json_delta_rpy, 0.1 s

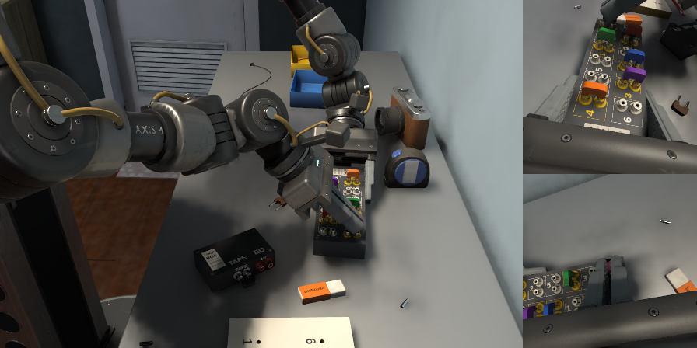R 524 -42 59, 68 6 -73, 9 -100 0, 5. L 497 72 20, 8 -89 -46, -100 -8 0, 75. Camera 538 -612 522, -21 80 -56, 97 24 -3

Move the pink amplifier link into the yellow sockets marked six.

{"right": {"position": {"x": 0.0, "y": 0.1, "z": 0.0}, "rotation": {"roll": 0.0, "pitch": 0.0, "yaw": -0.3}, "grip": 0.15}, "left": {"grip": 0.59}}
